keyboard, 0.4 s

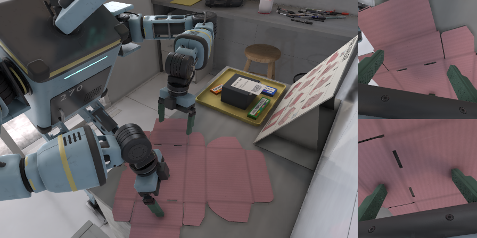R -70 595 355, 24 97 -2, 9 0 100, 110. L -36 555 589, -12 97 -19, 81 -2 -59, 107. Base. Camera 1372, -3 67 74, 100 4 0

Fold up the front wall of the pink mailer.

R> d1 f1 w13 e11 L> a1 f6
